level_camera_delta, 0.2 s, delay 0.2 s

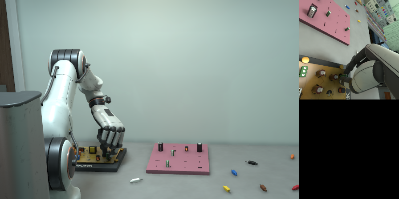R -185 534 1355, -22 96 -17, 82 8 -57, 0, tips 32 50 177, 30 79 176, 8 57 91, -14 53 83, -30 54 77. Base. Camera 593, -1 23 97, 100 3 0

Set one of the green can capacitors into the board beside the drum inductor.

R500501499499504503500t501507498i499495499m500500500r499500500l501500500 B500500500
